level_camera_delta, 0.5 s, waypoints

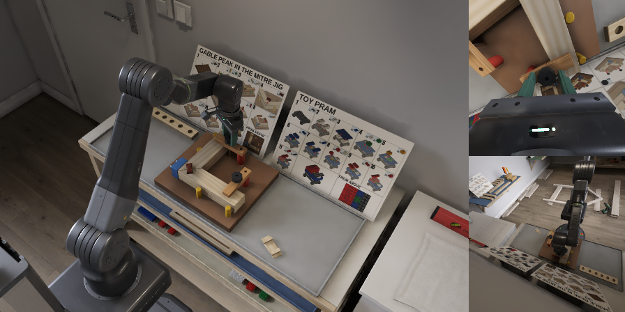R -16 1091 1035, 0 100 0, -51 -1 86, 46. Base. Camera 1226, 0 75 66, 100 0 0

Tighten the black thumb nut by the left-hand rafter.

R499501500500500500480 B500500500
